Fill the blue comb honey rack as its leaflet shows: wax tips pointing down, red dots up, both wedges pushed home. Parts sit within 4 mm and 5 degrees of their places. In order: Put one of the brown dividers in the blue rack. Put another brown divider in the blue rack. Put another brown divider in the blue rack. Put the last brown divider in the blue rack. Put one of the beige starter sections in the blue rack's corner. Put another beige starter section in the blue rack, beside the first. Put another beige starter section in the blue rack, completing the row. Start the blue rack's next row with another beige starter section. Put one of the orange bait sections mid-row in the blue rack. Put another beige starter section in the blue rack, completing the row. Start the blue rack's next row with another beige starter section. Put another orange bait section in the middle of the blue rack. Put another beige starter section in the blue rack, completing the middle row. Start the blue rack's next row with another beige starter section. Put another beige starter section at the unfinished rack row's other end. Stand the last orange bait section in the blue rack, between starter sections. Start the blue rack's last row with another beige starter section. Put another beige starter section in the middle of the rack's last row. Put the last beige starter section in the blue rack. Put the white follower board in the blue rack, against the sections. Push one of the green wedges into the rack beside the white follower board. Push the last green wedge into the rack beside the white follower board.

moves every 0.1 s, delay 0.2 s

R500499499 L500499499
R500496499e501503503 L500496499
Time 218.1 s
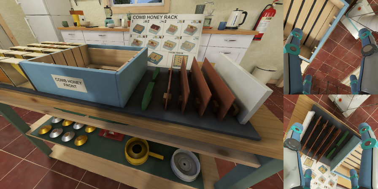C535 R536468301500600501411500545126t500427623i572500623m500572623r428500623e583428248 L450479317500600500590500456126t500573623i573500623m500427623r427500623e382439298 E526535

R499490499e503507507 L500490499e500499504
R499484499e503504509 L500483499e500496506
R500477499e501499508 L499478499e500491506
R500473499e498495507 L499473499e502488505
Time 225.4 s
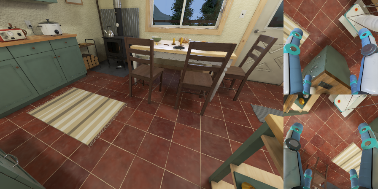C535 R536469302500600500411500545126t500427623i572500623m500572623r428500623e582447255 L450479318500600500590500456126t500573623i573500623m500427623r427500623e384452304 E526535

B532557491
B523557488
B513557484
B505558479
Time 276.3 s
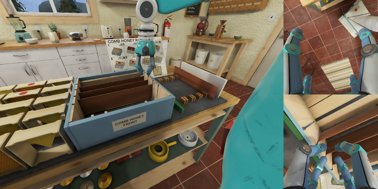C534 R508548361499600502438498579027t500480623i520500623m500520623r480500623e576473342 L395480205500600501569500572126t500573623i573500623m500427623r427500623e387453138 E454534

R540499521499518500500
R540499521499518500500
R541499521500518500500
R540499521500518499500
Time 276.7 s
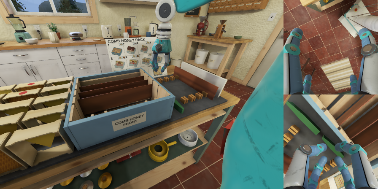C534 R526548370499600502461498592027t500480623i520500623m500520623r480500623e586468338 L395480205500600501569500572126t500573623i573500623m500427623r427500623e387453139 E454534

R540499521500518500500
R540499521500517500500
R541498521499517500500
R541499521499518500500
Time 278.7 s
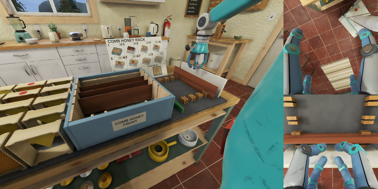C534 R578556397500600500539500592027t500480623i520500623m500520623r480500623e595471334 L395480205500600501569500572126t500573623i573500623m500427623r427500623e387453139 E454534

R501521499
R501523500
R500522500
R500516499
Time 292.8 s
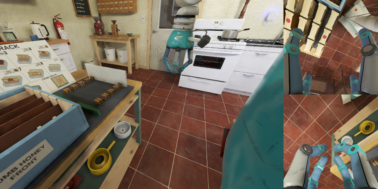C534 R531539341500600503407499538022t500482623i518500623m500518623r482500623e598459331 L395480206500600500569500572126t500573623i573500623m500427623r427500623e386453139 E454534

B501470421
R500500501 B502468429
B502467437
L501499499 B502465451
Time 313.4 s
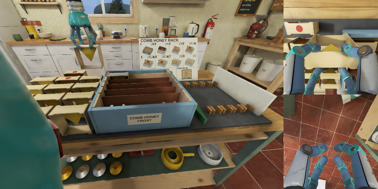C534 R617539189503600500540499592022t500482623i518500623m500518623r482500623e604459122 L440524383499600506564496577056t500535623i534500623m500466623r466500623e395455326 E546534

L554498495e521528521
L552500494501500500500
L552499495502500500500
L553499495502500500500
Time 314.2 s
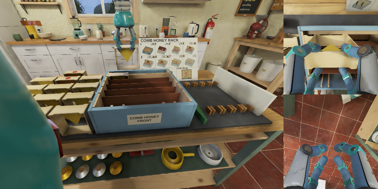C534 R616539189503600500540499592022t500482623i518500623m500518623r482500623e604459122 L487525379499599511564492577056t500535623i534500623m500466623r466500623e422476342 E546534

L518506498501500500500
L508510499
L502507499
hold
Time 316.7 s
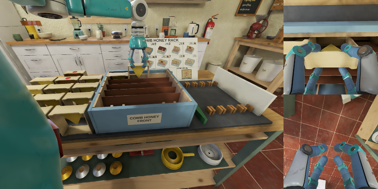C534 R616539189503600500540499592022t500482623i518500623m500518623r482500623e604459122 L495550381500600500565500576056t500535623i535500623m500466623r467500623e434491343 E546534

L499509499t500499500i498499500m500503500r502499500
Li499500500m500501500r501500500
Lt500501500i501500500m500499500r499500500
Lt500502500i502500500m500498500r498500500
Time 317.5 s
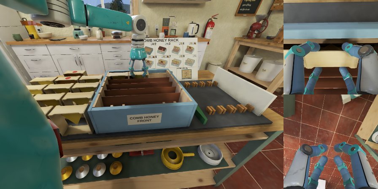C534 R617539189503600500540499592022t500482623i518500623m500518623r482500623e604459122 L495558381500600500565500576063t500539624i538500623m500463623r463500623e434493343 E546534

hold
hold
L500490499t500501500i502500500m500497500r497500500
L498482499r498500500
L486475498i502500500m500498500
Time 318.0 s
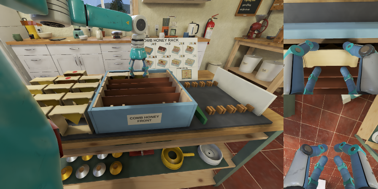C534 R616539189503600500540499592022t500482623i518500623m500518623r482500623e604459122 L495556381500600500565500576065t500540624i539500623m500461623r461500623e434493343 E546534

L471473496
L457482495
L450494494499499500500
L447499494
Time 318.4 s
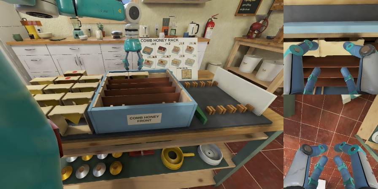C534 R617539189503600500540499592022t500482623i518500623m500518623r482500623e604459122 L484547379500600500565500576068t500540624i540500623m500459623r459500623e422486342 E546534

L448500494500499500500
L448500493
L447499493500499500500
L447499494
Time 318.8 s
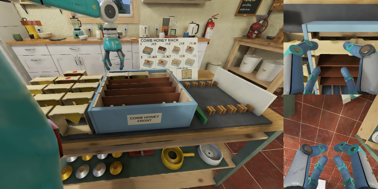C534 R617539189503600500540499592022t500482623i518500623m500518623r482500623e604459122 L461548377500600500564500577068t500540624i540500623m500459623r459500623e404476335 E546534

L449500494
L457505495500499500500
L468511496
L481516497
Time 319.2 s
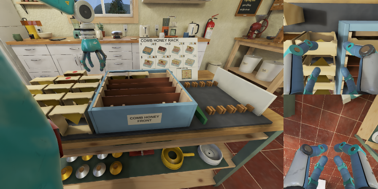C534 R617539189503600500540499592022t500482623i518500623m500518623r482500623e604459123 L439549374500600501563499578068t500540624i540500623m500459623r459500623e395463327 E546534

L492516499
L498510499
hold
hold
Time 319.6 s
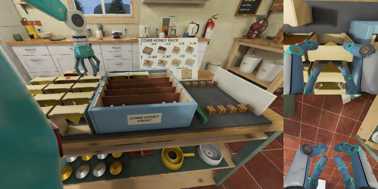C534 R616539189503600500540499592022t500482623i518500623m500518623r482500623e604459122 L434555374500600500563500578068t500540624i540500623m500459623r459500623e394464327 E546534

L500499500
hold
L500501500
L500504499500501500500
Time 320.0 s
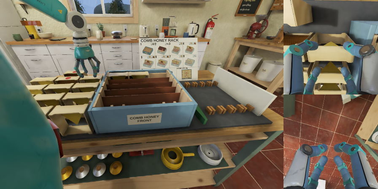C534 R617539189503600500540499592022t500482623i518500623m500518623r482500623e604459122 L434555374500600500563500578068t500540624i540500623m500459623r459500623e394464327 E546534

L500508499
L500510499
L499509500
L499506500
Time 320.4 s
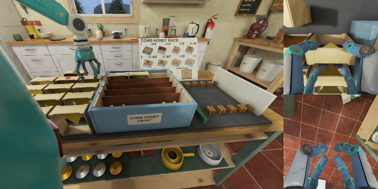C534 R617539189503600500540499592022t500482623i518500623m500518623r482500623e604459122 L434559374500600500563500577068t500540624i540500623m500459623r459500623e394467327 E546534

hold
hold
Lt500495500i496500500m500504500r504500500
Li490500500m500510500r505500500
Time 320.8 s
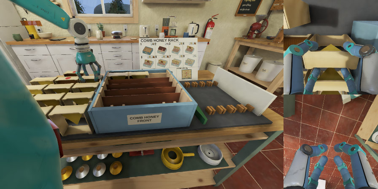C534 R617539189503600500540499592022t500482623i518500623m500518623r482500623e604459122 L434561374500600500563500577068t500540624i540500623m500459623r459500623e394468328 E546534

Lt500494500i495500500m500505500r505500500
Lt500494500i495500500m500505500r505500500
Lt500495500i501500500m500501500r505500500
Lt500499500i499500500r501500500
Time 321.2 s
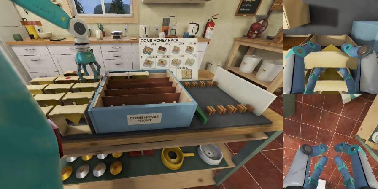C534 R617539189503600500540499592022t500482623i518500623m500518623r482500623e604459122 L434561374500600500563500577056t500535624i535500623m500465623r464500623e394468328 E546534

L500498500t500497499i495500499m500505499r504500499
L500490500
L500480500
L500465500500501500500
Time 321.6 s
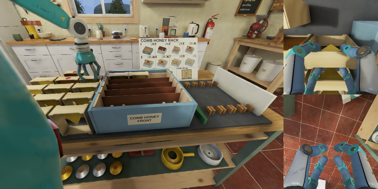C534 R617539189503600500540499592022t500482623i518500623m500518623r482500623e604459122 L434559374500600500563500578055t500533624i534500623m500466623r465500623e394467327 E546534

L500453500
L501447500
L504446500
L516452501
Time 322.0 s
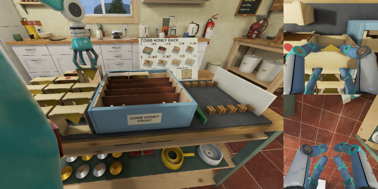C534 R617539189503600500540499592022t500482623i518500623m500518623r482500623e604459122 L434541374500600501564500577054t500533623i534500623m500466623r465500623e394454324 E546534

L530462502501500499500
L543478504
L551490504502500499500
L553497504
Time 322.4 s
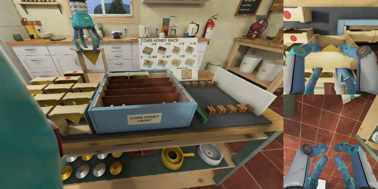C534 R617539189503600500540499592022t500482623i518500623m500518623r482500623e604459123 L447524375501600502564498577054t500533623i534500623m500466623r465500623e395455326 E546534

L554498504502500499500e530536526
L554499503503500499500e537530525
L554499503503500499500
L554499503503500499500
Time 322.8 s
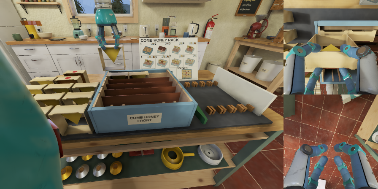C534 R616539189503600500540499592022t500482623i518500623m500518623r482500623e604459122 L471524376502600505564495577054t500533623i534500623m500466623r465500623e407471337 E546534

L553499503503500499500
L553499503
L553499503502500499500
L553498503503500499500
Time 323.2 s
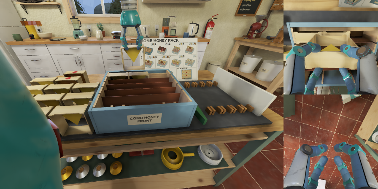C534 R616539189503600500540499592022t500482623i518500623m500518623r482500623e604459122 L494524378503600508563492577054t500533623i534500623m500466623r465500623e428480344 E546534

L551498503503500499500
L543500502503500499500
L533503501
L519507501
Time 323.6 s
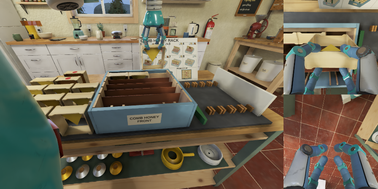C534 R616539189503600500540499592022t500482623i518500623m500518623r482500623e604459122 L517524380504599512563489577054t500533623i534500623m500466623r465500623e449483345 E546534

L508510500
L503506499
hold
hold
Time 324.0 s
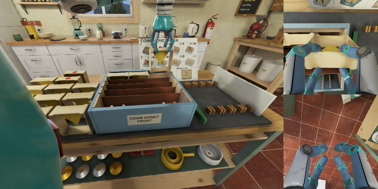C534 R616539189503600500540499592022t500482623i518500623m500518623r482500623e604459122 L523528380504599512563488577054t500533623i534500623m500466623r465500623e455484344 E546534

L499499500
hold
L498499500501500499500
L498499500
L498502500
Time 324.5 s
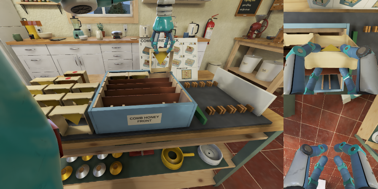C534 R617539189503600500540499592022t500482623i518500623m500518623r482500623e604459122 L523528380505599512563488576054t500533623i534500623m500466623r465500623e454485344 E546534

L499506500
L499507500
L499504500t500498499i497499499r503499499
L497501499
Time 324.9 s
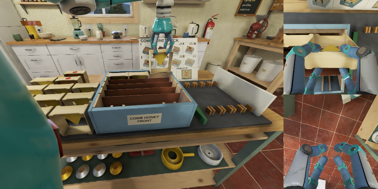C534 R616539189503600500540499592022t500482623i518500623m500518623r482500623e604459122 L522530380505599513563487576054t500533623i534500623m500466623r465500623e454486344 E546534

L496501499500499501500
L498502500499499503500
L502505501499500504500
L504509501500500503500
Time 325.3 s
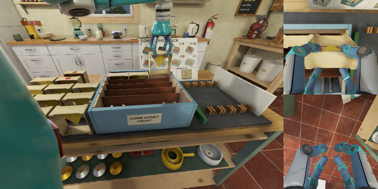C534 R617539189503600500540499592022t500482623i518500623m500518623r482500623e604459122 L521532380504599513563488577055t500534623i534500623m500466623r465500623e454486344 E546534

L503511501500500502500
L501507499499500501500
L500503498498500500500
L499502502495500499500
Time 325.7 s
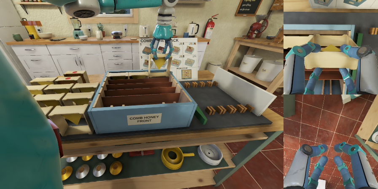C534 R616539189503600500540499592022t500482623i518500623m500518623r482500623e604459122 L522536381500599512563491577054t500534623i534500623m500466623r465500623e458487343 E546534

L499503506492500499500
L499507507493500500500
L499513505496500500500
L499523503
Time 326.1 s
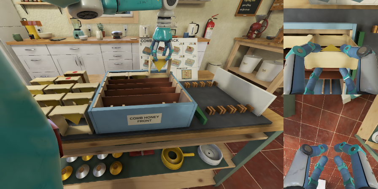C534 R617539189503600500540499592022t500482623i518500623m500518623r482500623e604459122 L522539382500600503563498578055t500534623i534500623m500466623r465500623e461488342 E546534

L499532501i497499500m501504499r503499500
L499534500
L500529499
L500518499500500499500t500498500i496499499m501504499r503499499
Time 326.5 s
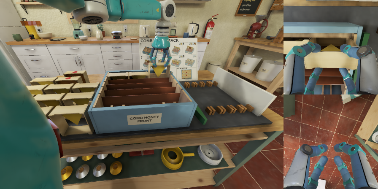C534 R617539189503600500540499592022t500482623i518500623m500518623r482500623e604459122 L522551384500600500563500578054t500534623i534500623m500466623r465500623e464493340 E546534

L499509499t500499500i497499500m501503500r502499500
Li499500500m500501500r501500500
Lt500501500i501500500m500499500r499500500
Lt500502500i502500500m500498500r498500500
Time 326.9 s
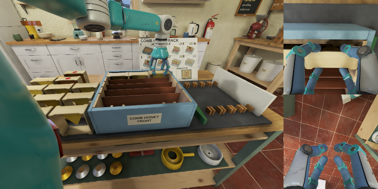C534 R616539189503600500540499592022t500482623i518500623m500518623r482500623e604459122 L522558383501600500563499578055t500534623i534500623m500466623r465500623e465496339 E546534

Lt500504500i504500500m500497500r496500500
Li504500500m500496500r496500500
Lm500497500r498500500
Lt500502500
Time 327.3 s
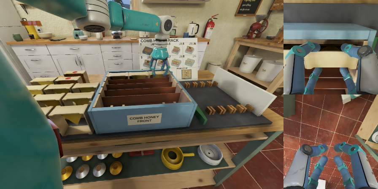C534 R617539189503600500540499592022t500482623i518500623m500518623r482500623e604459122 L522558383501600500563499578060t500537623i537500623m500463623r462500623e465496339 E546534

hold
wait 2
L500493500t500502500i502500500m500498500r498500500
L500486500
L499477500
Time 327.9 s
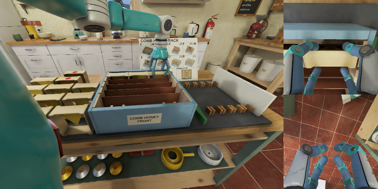C534 R616539189503600500540499592022t500482623i518500623m500518623r482500623e604459122 L522558383501600500563499578064t500539623i539500623m500461623r461500623e465496340 E546534

L499471500
L499474499
L499482499
L500491500
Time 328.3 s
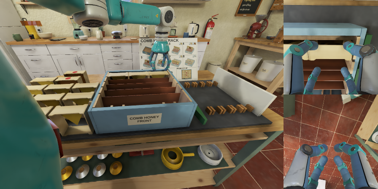C534 R616539189503600500540499592022t500482623i518500623m500518623r482500623e604459122 L522548384501600501563499578068t500541623i541500623m500460623r459500623e463491341 E546534

hold
hold
L499499499
hold
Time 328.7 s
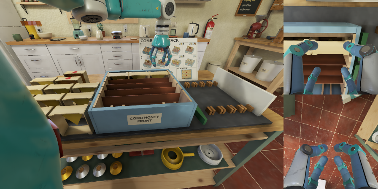C534 R616539189503600500540499592022t500482623i518500623m500518623r482500623e604459122 L522545384501600501563499578068t500541623i541500623m500460623r459500623e463490342 E546534

B500500501
B502500509
B507500525
R500499501 L499499500 B511501544
B513502557
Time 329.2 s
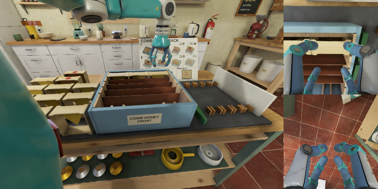C534 R617539189503600500540499592022t500482623i518500623m500518623r482500623e606459125 L522545384501600501563499578068t500541623i541500623m500460623r459500623e461490342 E546534

R500499502 L498500501 B515503563
B516505559
B514507548
B512510534
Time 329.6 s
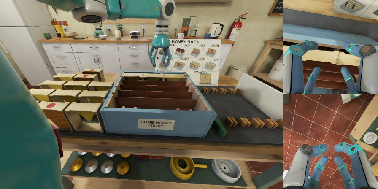C534 R617539189503600500540499592022t500482623i518500623m500518623r482500623e608459126 L522545384501600501563499578068t500541623i541500623m500460623r459500623e459490342 E546534

L501498499 B508511517
R499499498 L502498499
hold
hold
